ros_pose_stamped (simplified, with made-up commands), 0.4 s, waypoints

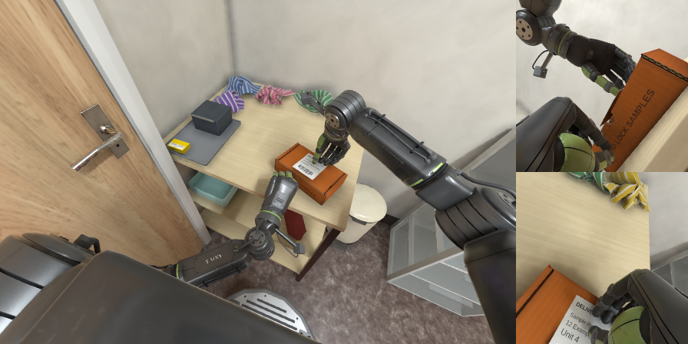R 555 -3 873, -22 23 -95, 87 -39 -30, 10, tips 15 34 124, 21 60 125, 4 59 125, -13 60 122, -27 62 109. L 467 71 833, 83 19 -52, -55 29 -78, 0, tips 15 -40 125, 16 -53 125, 7 -43 74, -10 -40 66, -21 -39 59. Base. Camera 90 27 1336, 59 22 -78, 35 -94 0
right_pose: {position: {x: 0.5545, y: -0.0029, z: 0.8729}, orientation: {x: -0.834, y: -0.528, z: 0.035, w: 0.158}}
right_gripper: {position: 0.0099}
right_thumb: {thumb_x: 0.0151, thumb_y: 0.0345, thumb_z: 0.1240}
right_index: {index_x: 0.0211, index_y: 0.0598, index_z: 0.1253}
right_middle: {middle_x: 0.0041, middle_y: 0.0589, middle_z: 0.1250}
right_ring: {ring_x: -0.0127, ring_y: 0.0597, ring_z: 0.1217}
right_little: {little_x: -0.0274, little_y: 0.0621, little_z: 0.1092}
left_pose: {position: {x: 0.4665, y: 0.0713, z: 0.8333}, orientation: {x: -0.554, y: 0.673, z: -0.221, w: 0.438}}
left_gripper: {position: 0.0000}
left_thumb: {thumb_x: 0.0151, thumb_y: -0.0400, thumb_z: 0.1247}
left_index: {index_x: 0.0165, index_y: -0.0525, index_z: 0.1255}
left_middle: {middle_x: 0.0066, middle_y: -0.0434, middle_z: 0.0739}
left_ring: {ring_x: -0.0099, ring_y: -0.0400, ring_z: 0.0658}
left_little: {little_x: -0.0214, little_y: -0.0394, little_z: 0.0593}
base: {forward: 0.0000, left: 0.0000, turn_left: 0.000}

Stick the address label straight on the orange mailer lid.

right_pose: {position: {x: 0.5525, y: -0.0032, z: 0.8637}, orientation: {x: -0.834, y: -0.527, z: 0.040, w: 0.161}}
right_gripper: {position: 0.0193}
right_thumb: {thumb_x: 0.0151, thumb_y: 0.0343, thumb_z: 0.1240}
right_index: {index_x: 0.0217, index_y: 0.0654, index_z: 0.1267}
right_middle: {middle_x: 0.0039, middle_y: 0.0716, middle_z: 0.1297}
right_ring: {ring_x: -0.0129, ring_y: 0.0603, ring_z: 0.1217}
right_little: {little_x: -0.0274, little_y: 0.0620, little_z: 0.1092}
left_pose: {position: {x: 0.4747, y: 0.0698, z: 0.8292}, orientation: {x: -0.554, y: 0.674, z: -0.219, w: 0.437}}
left_thumb: {thumb_x: 0.0150, thumb_y: -0.0439, thumb_z: 0.1227}
left_index: {index_x: 0.0175, index_y: -0.0469, index_z: 0.1244}
left_middle: {middle_x: 0.0066, middle_y: -0.0434, middle_z: 0.0709}
left_ring: {ring_x: -0.0099, ring_y: -0.0400, ring_z: 0.0628}
left_little: {little_x: -0.0214, little_y: -0.0394, little_z: 0.0567}
